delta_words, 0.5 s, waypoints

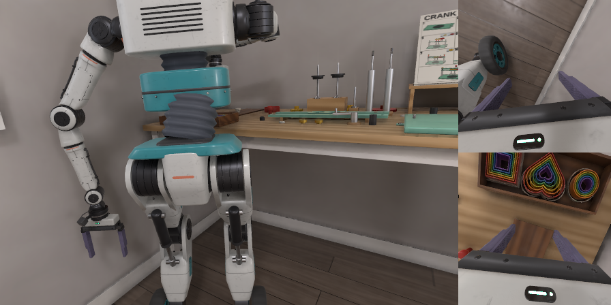R -71 77 1324, -5 99 -8, -87 -1 50, 103. L -538 627 888, 0 100 0, -100 0 5, 128. Base. Camera 988, -2 26 97, 100 7 0

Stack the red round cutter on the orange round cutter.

R right 113 away 41 tipnear 2 cw 32 tipleft 2 L right 0 B500500500
